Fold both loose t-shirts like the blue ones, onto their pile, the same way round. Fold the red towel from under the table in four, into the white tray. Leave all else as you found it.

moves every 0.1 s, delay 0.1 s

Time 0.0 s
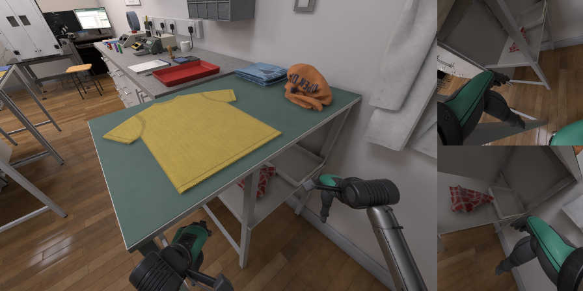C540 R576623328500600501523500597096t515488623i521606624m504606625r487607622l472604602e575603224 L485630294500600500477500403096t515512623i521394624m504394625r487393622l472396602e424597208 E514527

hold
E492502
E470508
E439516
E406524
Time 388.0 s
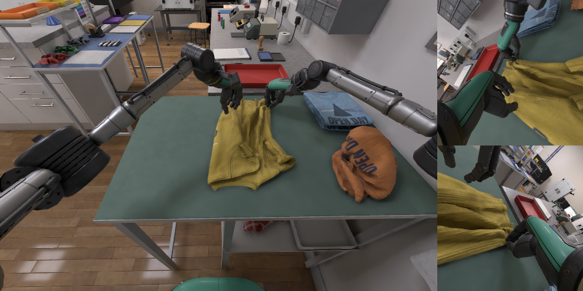C547 R554597396496599515435486575000t511546622i517556626m504556627r487548622l473550610e596547292 L515585372502600503426504433025t515473624i521434625m504433625r488434622l472432609e439559297 E500542

L521484462499512500500
L522491464499511500500l500499500
L525498467499510500500
L526502468499510500500
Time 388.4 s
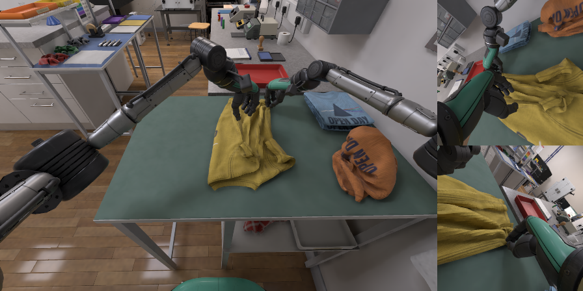C547 R554597396496599515435486575000t511546622i517556626m504556627r487548622l473550610e596547292 L525581357502600502416503446026t515474624i521433625m504433625r488432622l472431609e440561296 E500542

L525503469499510500500
L524503469500510500500
L524502469500510500500e508502500
L524502469500510500500
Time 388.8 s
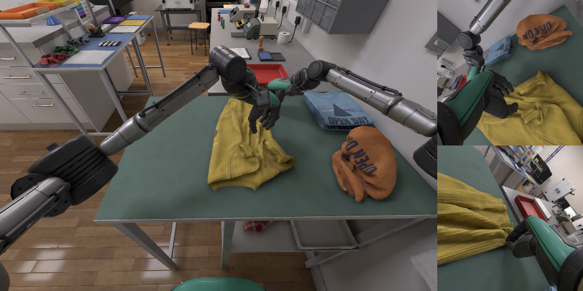C547 R553598396496599515435486575000t511546622i517556626m504556627r487548622l473550610e596547292 L535582345502600502410503457026t515474624i521433625m504433625r488432622l472430609e442563296 E500542

L525504470500510500500
L525512477499508500500
L523519484499506499500
L514515492500504499500
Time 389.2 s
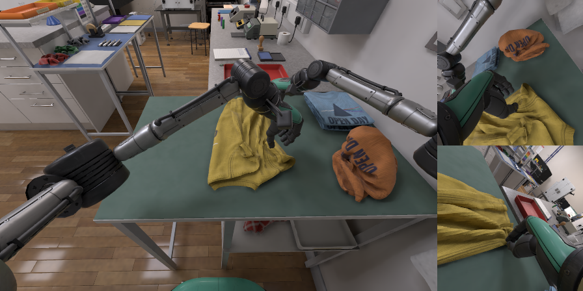C547 R553597396496599515435486575000t511546622i517556626m504556627r487548622l473550610e596547292 L546586334502600501405503469026t515474624i521433625m504433625r488432622l472430609e447564296 E500542

hold
hold
hold
hold
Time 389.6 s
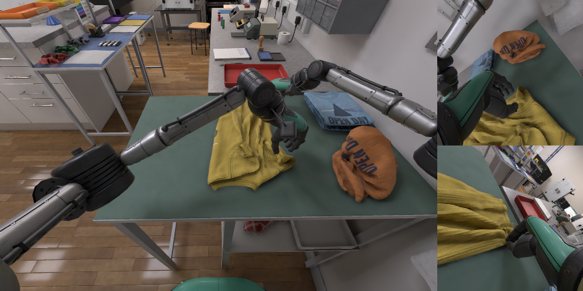C547 R553597396496599515435486575000t511546622i517556626m504556627r487548622l473550610e596546292 L548589332503600501404503472026t515474624i521433625m504433625r488432622l472430609e450566295 E500542

L499504496t500501500i500498500m500499500r500499500l500499500
L498508492
L498509491
L498509492
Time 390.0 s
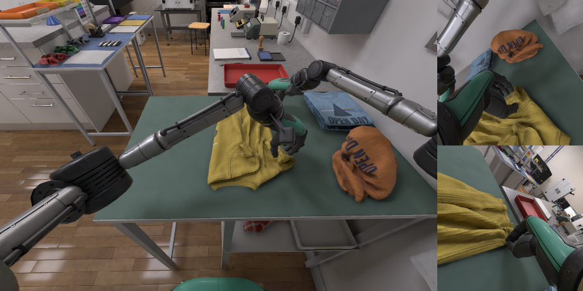C547 R553597396496599515435486575000t511546622i517556626m504556627r487548622l473550610e596547292 L547591330503600501404503472028t515475624i521432625m504432626r488431622l472430609e448567294 E500542

L499511495
L500512498
L500513500
L500512500
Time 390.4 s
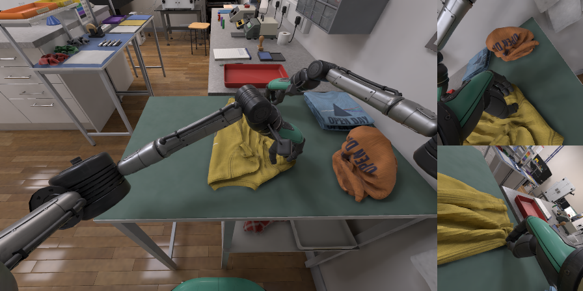C547 R553597396496599515435486575000t511546622i517556626m504556627r487548622l473550610e596547292 L547596329503600501404503472028t515475624i521431625m504432626r488431622l472430609e447570292 E500542

L500507500
L500502500
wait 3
Lt500498500i500502500m500502500r500502500l500502500
Lt500496500r500506500l500506500
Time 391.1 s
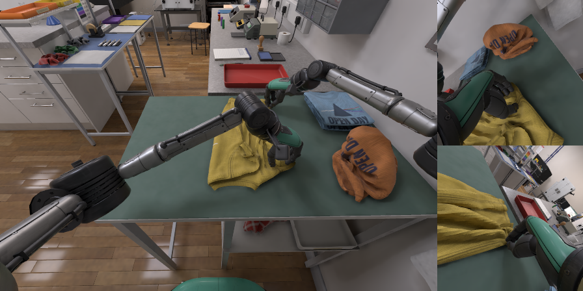C547 R553597396496599515435486575000t511546622i517556626m504556627r487548622l473550610e596547292 L547599329503600501404503472028t515475624i521431625m504432626r488431622l472430609e447571292 E500542

Lt501492498i500504499m500503499r500506500
Lt500499500i500501500m500501500r500502500l500501500
Lt500499500i500502500m500502500l500499500
Li500499500m500501500r500502500l500502500
L499500500t500493498i500503499m500502499r500503500l500504500
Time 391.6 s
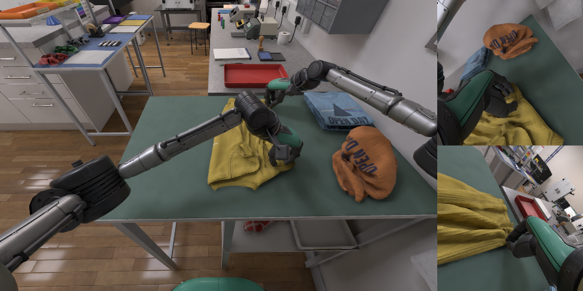C547 R553597396496599515435486575000t511546622i517556626m504556627r487548622l473550610e596547292 L547599329503600501404503472021t515470624i521434625m504435625r488436622l472434609e447571292 E500542

Lt499500500i501500500m500501500r500501500l500501500
Lt500496499i500502500m500502500r500502500l500502500
L500499499t501493498i500504499m500503499
Lt502483494i499509497m500505498r500502500
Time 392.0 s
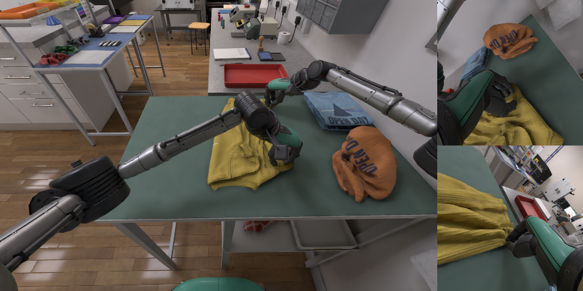C547 R553597396496599515435486575000t511546622i517556626m504556627r487548622l473550610e596547292 L547599329503600501404503472017t515468623i521436625m504436625r488438622l472436609e447571292 E500542

Lt502483494i500509497m500505498r500502500l501502500
L499500500t501486495i500508498m500504499
Lt501487495i500509498m500504499r500502500
Lm500504499r500502500l500502500
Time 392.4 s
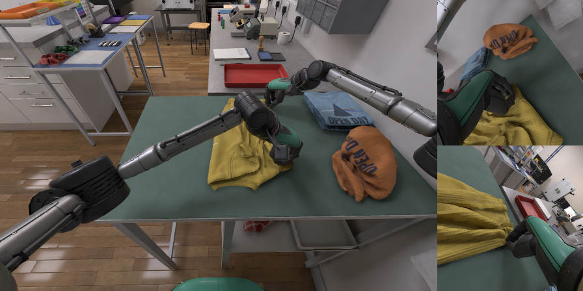C547 R553597396496599515435486575000t511546622i517556626m504556627r487548622l473550610e596547292 L547599329503600501404503472000t517454619i521441623m504442623r488441622l473439609e447571292 E500542

Lt502488494i499511496m500505499r500503500l500503500
Lt502488494i499512496r500503500l500503500
L499499500t502487494m501505499r500503500l500503500
Lt502486493i499513495m501506498
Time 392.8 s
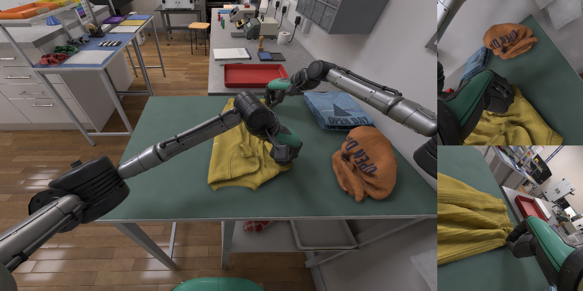C547 R553597396496599515435486575000t511546622i517556626m504556627r487548622l473550610e596547292 L547599329503600501404503472000t516451619i521442624m504444624r488444622l473442609e447571292 E500542

L499500500i499511496r500502500l500502500
Lt502487494i499512495m500506497
hold
Li500514495m500507498r500501500l500501500
Li500515494
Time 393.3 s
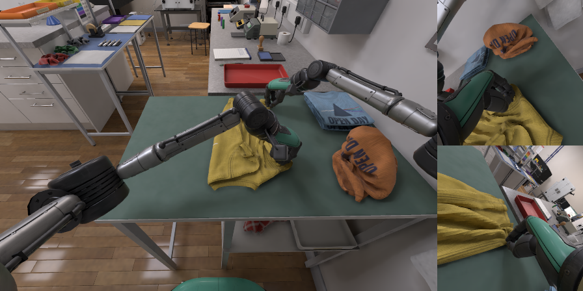C547 R553597396496599515435486575000t511546622i517556626m504556627r487548622l473550610e596547292 L546599329503600501404503472000t516449619i520443625m504444624r488446622l473445609e446571292 E500542

Lt502487493m501508497r500502500l500501500
Lt502486493i498515494l500502500
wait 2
Lm501508497r500501500
L500499499i498516493
R499498500 L500494500
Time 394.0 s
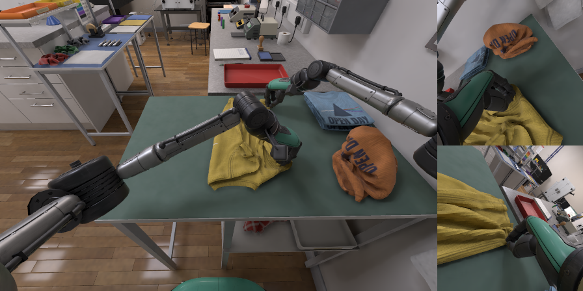C547 R553597396496599515435486575000t511546622i517556626m504556627r487548622l473550610e596547292 L546599329503600501404503472000t516448619i522443625m504445625r488448622l473447609e446571292 E500542

R498496500 L499488501t502485492m500508496
R497495500 L499484501
R497495499 L498484501
R495493499 L494483501
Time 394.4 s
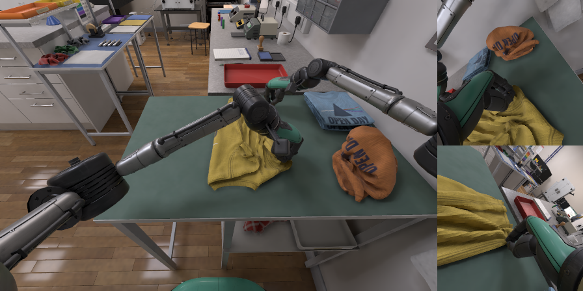C547 R553596396496599515435486575000t511546622i517556626m504556627r487548622l473550610e596546292 L546594329503600501404503472000t516448619i521443625m504446625r488449622l473447609e447569293 E500542

R494492500 L489483502
R492491500 L487483502
R492491500 L487483503
R495494500 L491488502
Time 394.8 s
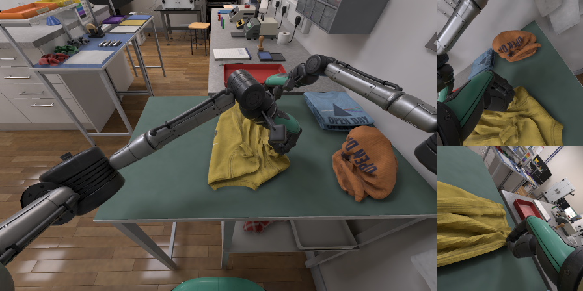C547 R550593396496599515435486575000t511546622i517556626m504556627r487548622l473550610e595545292 L542587330503600501404504472000t516448619i521443625m504446625r488449622l473447609e444567294 E500542

hold
hold
hold
hold
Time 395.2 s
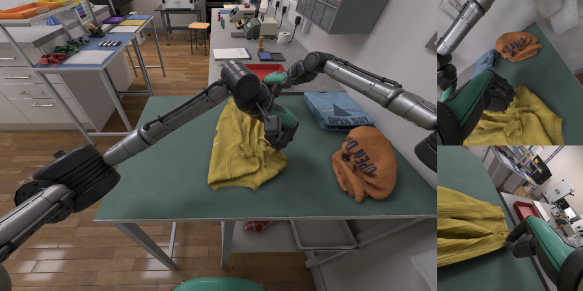C547 R549592396496599515435486575000t511546622i517556626m504556627r487548622l473550610e595544292 L540584330503600501404503472000t516448619i521443625m504446625r488449622l473447609e443566294 E500542

hold
R500499499
hold
R499500500 L498500499
R496500500 L492501500500499501500
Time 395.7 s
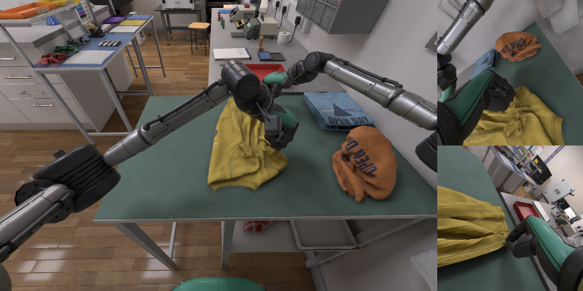C547 R549592396496599515435486575000t511546622i517556626m504556627r487548622l473550610e595544292 L540584330503600501404503472000t516448619i521443625m504446625r488449622l473447609e443566294 E500542

R493500500 L485501501499498502500
R492500500 L482501501499498502500
R492500500 L483502500500498501500
R492500500 L483502500500497501500
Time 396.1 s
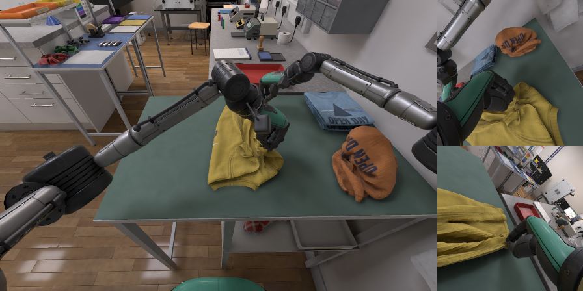C547 R546592396496599515435486575000t511546622i517556626m504556627r487548622l473550610e594544293 L533585331501600501405501469000t516448619i521443625m504446625r488449622l473447609e437567293 E500542

R492501500 L483502501499497502500
R493502500 L484505501499498503500
R493504500 L485508502499499503500e488498498
R493504500 L485508502499499503500
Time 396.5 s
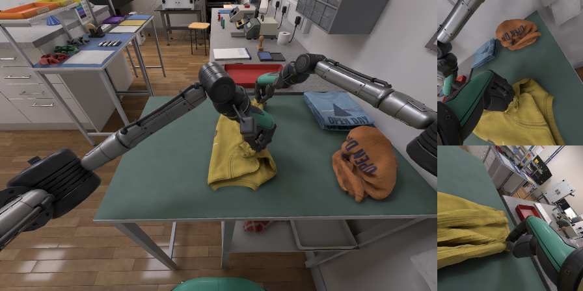C547 R543593396496599515435486575000t511546622i517556626m504556627r487548622l473550610e593544294 L527587331498600500406498466000t516448619i521443625m504446625r488449622l473447609e433567292 E500542

R493504500 L484508502499499503500
R493504500 L484509501499498503500
R494504500 L487507501499498503500
R497502500 L493504501
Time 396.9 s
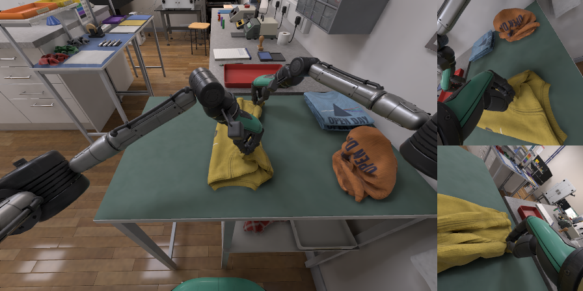C547 R540595396496599515435486575000t511546622i517556626m504556627r487548622l473550610e591546295 L519591332493600498407493464000t516448619i521443625m504446625r488449622l473447609e428567291 E500542

L498501500
hold
hold
R500502500 L500503500
R501505500 L500508501
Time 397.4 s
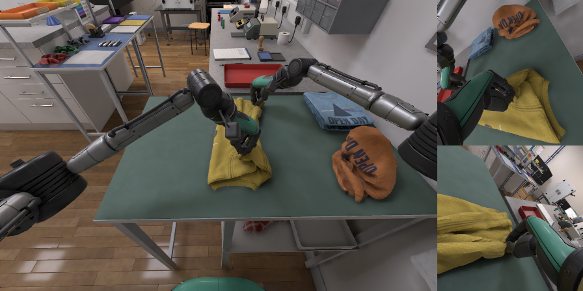C547 R539595396496599515435486575000t511546622i517556626m504556627r487548622l473550610e590546295 L518591332493600498407492463000t516448619i521443625m504446625r488449622l473447609e428567290 E500542

R501506500 L500510501
R501506500 L500509501
L500505501
hold
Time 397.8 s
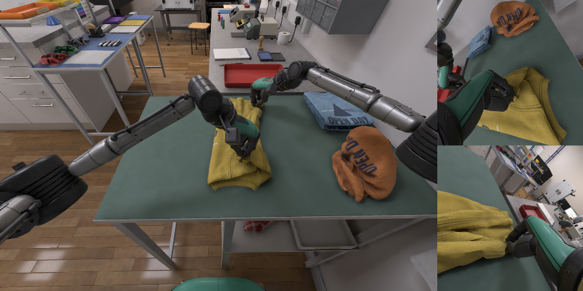C547 R540598396496599515435486575000t511546622i517556626m504556627r487548622l473550610e590547294 L518596332492600498407492464000t516448619i521443625m504446625r488449622l473447609e428569290 E500542

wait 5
Rt507520491i502483493m501490495r500502500l499502500 Lt502488494i499514494m501506497r500499500l500499500
Rt505505497i503493496m500498497r500507500l498507501 Lt501502500i500505497m501499498r500493500l499493501
Rt504488502i503506500m500507499r499519502l498514501 Lt499518505i500495500m500491500r500490500l499487500
Rt504482503i503511500m500510499r500513500l500514500 Lt499524505i500491500m500488500r500486500l500487500
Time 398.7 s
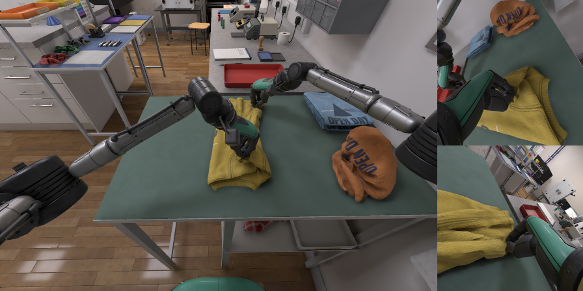C547 R540598396496599515435486575000t511546622i518556626m504556626r487550622l472552610e590547294 L518595332493600498407492464000t516448619i521442625m504445625r488447622l472445609e428569290 E500542

Rt503480503i502511500m500511500 Lt499526505m500489501
Rt501489501m500505500r501504498l501505499 Lt500512502m500495501l501496500
Rt500495500i500502500l501504499 Lt500503500
Rt500499500r500503500 Lt500499500l500499500
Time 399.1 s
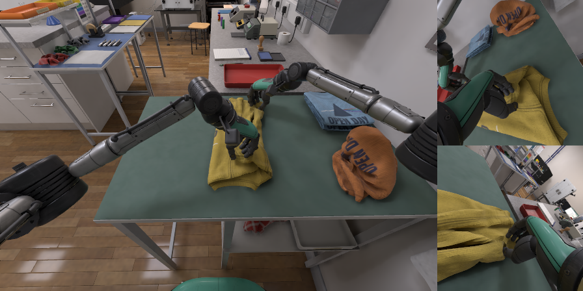C547 R540598396496599515435486575025t515527624i522567625m504566625r488565621l472566610e590547294 L518595332493600498407492464026t515474625i521434625m504433625r488433622l473432609e428569290 E500542

Rt500501500
Ri500499500
Rt500503500r500496500l500496500
Rt500506499i500497499m500498499r500495500l500495500
Rr500495500l500495500
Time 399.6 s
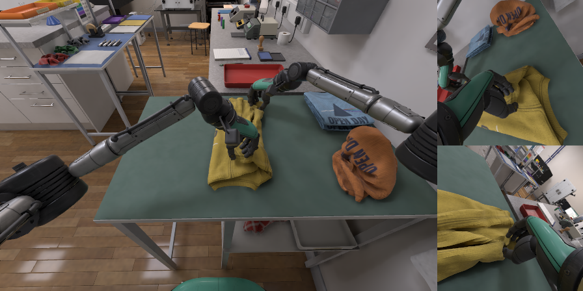C547 R540598396496599515435486575023t515528624i521566625m504566625r488565622l472567609e590547294 L518595332493600498407492464025t515473624i521433625m504433626r488433622l472431609e428569290 E500542

Rt500503500m500499500
R500491499t500499500 L499492499
R500476500i500500501r500499500l500499500e505487499 L497476498
R503469498500502500500t500498500r500501500l500500501 L489468497500497499500t500501500i500499500r500499500l500499500
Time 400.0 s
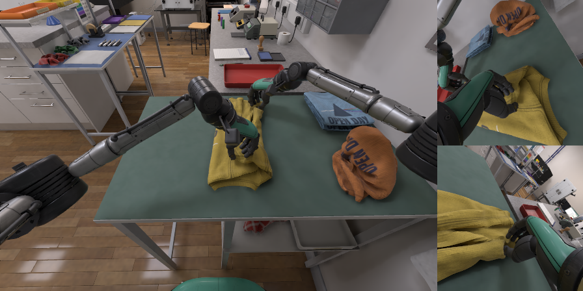C547 R540597396496599515435486575018t515532624i521564624m504565625r488561622l472563609e590546294 L518594332493600498407492464025t515473624i521433625m504433626r488433622l472431609e427568290 E500542

R506474494499506501500t500497500i500502500m500501500r500503500l500503500 L477471495501491497500
R508479492499508501500t500496501i500503500m500502500r500506500l500506500 L468475494502487496500
R509480492499509502500r500506500l500506500 L464476494502487496500
R508484492499508502500l500504500 L466480495501488497500
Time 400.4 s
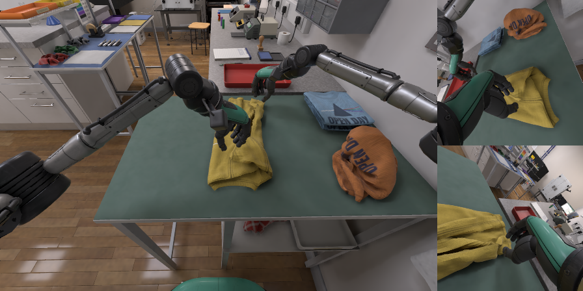C547 R542585394496599515441486579022t515529624i521566625m504566625r488564622l472566609e595540293 L510582330497600499412497453026t515474624i521433625m504433626r487432622l472431609e419565288 E500542

R507489492499506501500 L469489495500489499500
R507492492499505501500 L470495496500490500500
R507492493499505502500 L470497496500490500500
R506492493499505502500 L470497496499490501500
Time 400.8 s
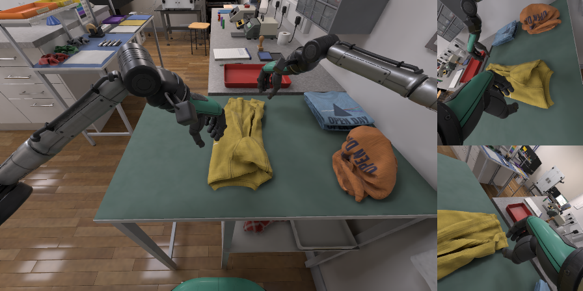C547 R545580390495599514450486585025t515527624i521567625m504567625r488568622l472570609e601538290 L495576328500600500421500439026t515474624i521432625m504433626r487432622l472431609e407564281 E500542

R505491493499505501500 L469496495499490501500
R504493494499504501500 L477496496500492500500
L489498498
L498500500
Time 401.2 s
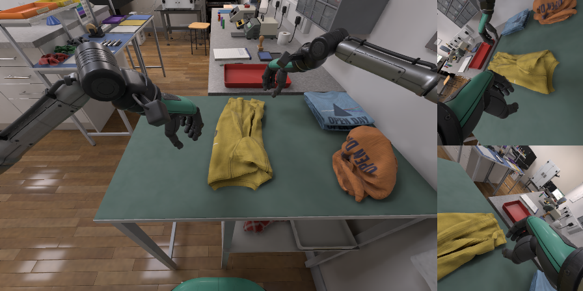C547 R548577388494599513456486589025t515527624i521567625m504567625r488568622l472570609e605536287 L483574326500600500431500428026t515474624i521432625m504433626r487432622l472431609e399562274 E500542

hold
hold
hold
hold
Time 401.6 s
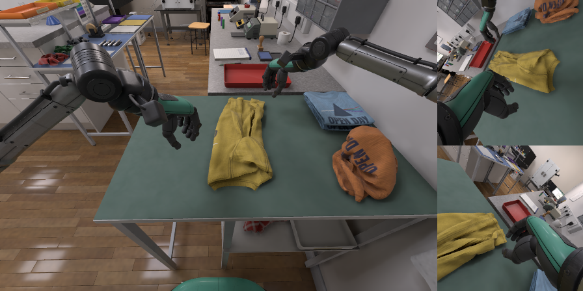C547 R548577387494599513457486589025t515527624i521567625m504567625r488568622l472570609e604536287 L483574326500600500431500428026t515474624i521432625m504433626r487432622l472431609e398562273 E500542

Re499507500
Re497519500
Re495525500
Re493527500
